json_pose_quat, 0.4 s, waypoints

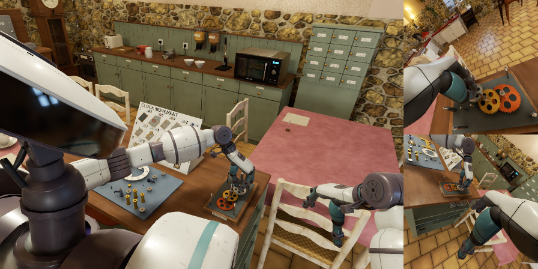R 495 -456 251, 0 0 -100, 87 50 -1, 119, tips 21 -14 152, 30 130 154, 6 130 155. L 752 -177 93, 0 1 -100, 2 100 1, 1, tips 21 -46 153, 35 -68 155, 9 -68 155. Base. Camera -108 -245 837, 83 25 -50, 30 -95 3
{"right": {"position": [0.495, -0.456, 0.251], "rotation": [0.001, -0.501, -0.866, 0.003], "gripper": 0.119, "thumb": [0.021, -0.014, 0.152], "index": [0.030, 0.130, 0.154], "middle": [0.006, 0.130, 0.155]}, "left": {"position": [0.752, -0.177, 0.093], "rotation": [0.002, -0.011, -1.000, -0.004], "gripper": 0.001, "thumb": [0.021, -0.046, 0.153], "index": [0.035, -0.068, 0.155], "middle": [0.009, -0.068, 0.155]}, "base": [0.000, 0.000, 0.000]}

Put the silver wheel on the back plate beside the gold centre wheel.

{"left": {"position": [0.752, -0.176, 0.076], "rotation": [0.001, -0.011, -1.000, -0.004], "gripper": 0.000, "thumb": [0.022, -0.051, 0.152], "index": [0.034, -0.066, 0.154], "middle": [0.009, -0.065, 0.153]}}
